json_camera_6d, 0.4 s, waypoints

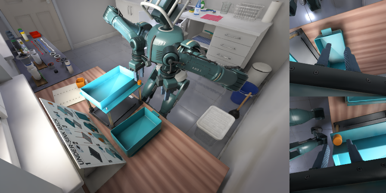R -34 -117 817, 0 70 71, -62 56 -55, 42. L 98 -7 658, 1 70 72, 27 69 -68, 33. Base. Camera 742, 0 -70 -71
{"right": {"position": [-0.034, -0.117, 0.817], "rotation": [0.787, 0.441, -0.431, -0.617, 0.559, -0.555], "gripper": 0.042}, "left": {"position": [0.098, -0.007, 0.658], "rotation": [0.964, -0.197, 0.179, 0.266, 0.688, -0.675], "gripper": 0.033}, "base": [0.000, 0.000, 0.000]}

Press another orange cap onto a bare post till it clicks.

{"right": {"position": [-0.082, -0.169, 0.784], "rotation": [0.745, 0.466, -0.477, -0.667, 0.544, -0.510], "gripper": 0.042}, "left": {"position": [0.098, -0.007, 0.658], "rotation": [0.964, -0.197, 0.179, 0.267, 0.688, -0.675], "gripper": 0.033}, "base": [0.000, 0.000, 0.000]}
